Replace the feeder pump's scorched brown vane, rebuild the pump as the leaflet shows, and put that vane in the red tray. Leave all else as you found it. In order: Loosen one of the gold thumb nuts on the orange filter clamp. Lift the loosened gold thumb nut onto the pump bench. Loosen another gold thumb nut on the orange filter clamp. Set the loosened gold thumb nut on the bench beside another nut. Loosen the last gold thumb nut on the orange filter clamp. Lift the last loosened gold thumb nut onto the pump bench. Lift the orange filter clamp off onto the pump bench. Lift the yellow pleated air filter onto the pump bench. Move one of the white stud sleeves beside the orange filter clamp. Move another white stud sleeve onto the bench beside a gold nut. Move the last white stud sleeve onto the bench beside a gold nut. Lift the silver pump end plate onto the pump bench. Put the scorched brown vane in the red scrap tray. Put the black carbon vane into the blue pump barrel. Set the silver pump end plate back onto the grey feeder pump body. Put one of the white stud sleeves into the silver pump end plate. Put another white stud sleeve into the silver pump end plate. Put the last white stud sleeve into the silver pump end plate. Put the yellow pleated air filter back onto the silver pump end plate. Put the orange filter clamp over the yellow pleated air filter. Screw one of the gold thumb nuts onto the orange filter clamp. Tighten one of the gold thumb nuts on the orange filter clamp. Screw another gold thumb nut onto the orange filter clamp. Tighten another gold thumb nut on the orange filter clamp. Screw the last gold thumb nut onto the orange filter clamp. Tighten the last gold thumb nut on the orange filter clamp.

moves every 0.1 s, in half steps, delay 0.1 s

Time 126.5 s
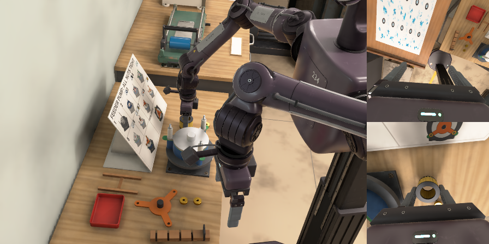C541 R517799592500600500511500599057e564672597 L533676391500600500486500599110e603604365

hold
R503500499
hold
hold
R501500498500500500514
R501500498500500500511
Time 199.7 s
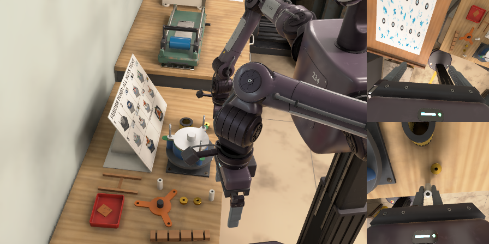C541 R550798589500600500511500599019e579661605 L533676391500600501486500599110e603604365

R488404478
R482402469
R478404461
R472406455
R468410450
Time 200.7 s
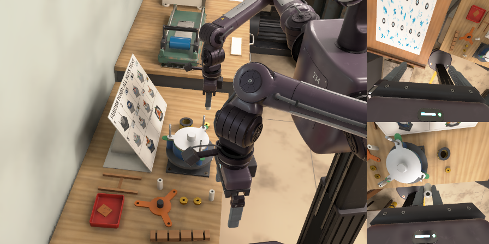C541 R535752567499600500511500599019e590652608 L533676391500600501486500599110e603604365

R490518479
R498526492
R503520499
hold
hold
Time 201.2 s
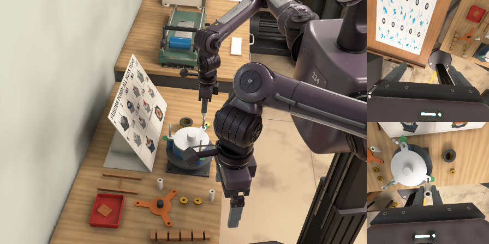C541 R532756563500600500511500599019e583655606 L533676391500600501486500599110e603604365

hold
hold
R500498500
R498500499
R500508500
R503516499
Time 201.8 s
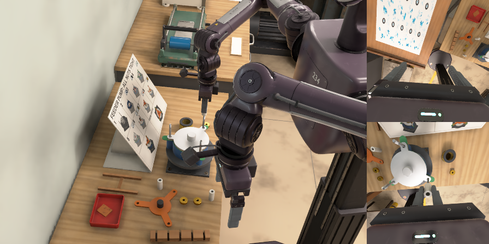C541 R532756563500600500511500599019e583655606 L533676391500600501486499599110e603604365

R503518499
R500522500
R500518500
R500514500
hold
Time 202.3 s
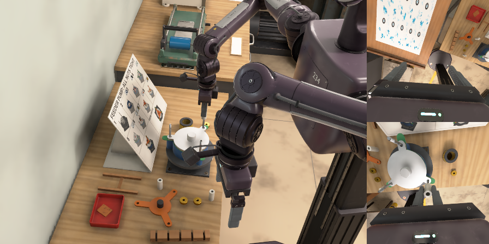C541 R532761564500600500511500599019e581656606 L533676391500600501486499599110e603604365

hold
hold
R500514500
R501530498
R500540500
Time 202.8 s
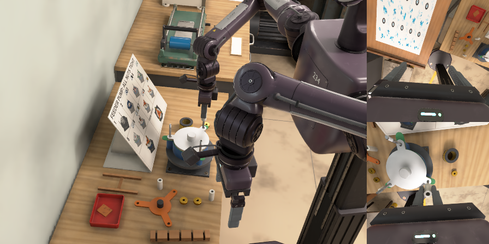C541 R532764563500600500511500599019e580656606 L533676391500600501486499599110e603604365

R500542500
R500532500
R500518500
R500508500
Re489496498
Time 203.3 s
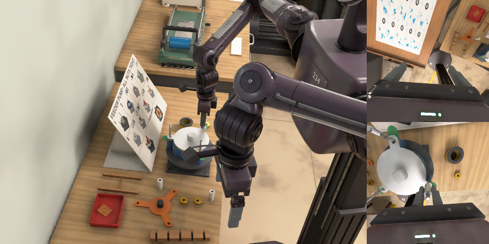C541 R532773563500600500511500599019e577659604 L533676391500600501486499599110e603604365

hold
hold
hold
R500498500500500500517
hold
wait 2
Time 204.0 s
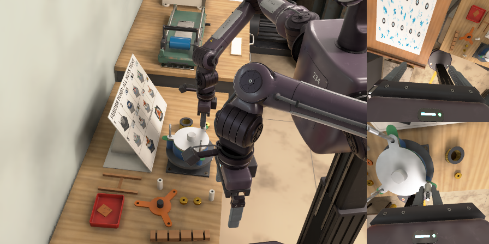C541 R532774564500600500511500599019e576659604 L533676391500600501486499599110e603604365

hold
hold
R506488499
R504470498
R503452499
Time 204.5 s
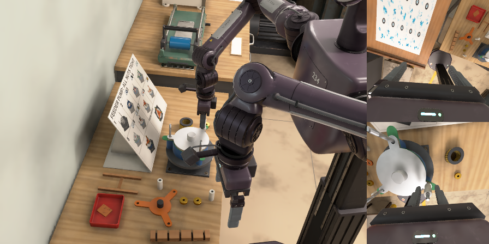C541 R532773564500600500511500599036e576658604 L533676391500600501486499599110e603604365

R503440499
R503440488
R507450468
R507464442
R512478417
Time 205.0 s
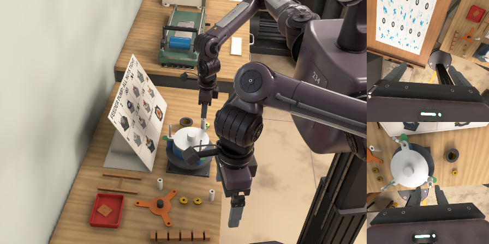C541 R533758560500600500511500599036e581655606 L533676391500600501486500599110e603604365

R515490402
R514502396
R514512399
R515520402e409526442
R515528405e414532434
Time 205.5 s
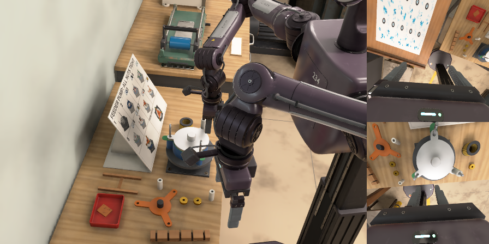C541 R535757534500600500511500599036e562661598 L533676391500600501486500599110e603604365

R514536406e423542428
R515546412e434546422
R513554420
R511566428
R509576439
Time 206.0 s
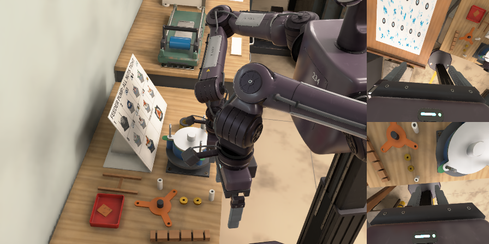C541 R539769509500600500511500599036e542673578 L533676391500600501486499599110e603604365

R508582455
R506582473
R504570486
R501548496
R502524501
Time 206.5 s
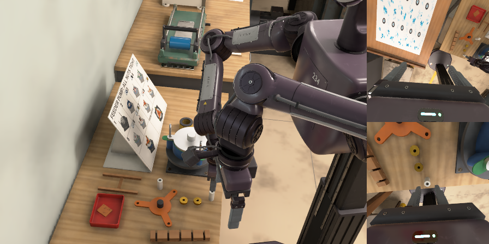C541 R540790498500600500511499599036e539686564 L533676391500600501486499599110e603604365

hold
R502500501
hold
hold
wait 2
R502498504
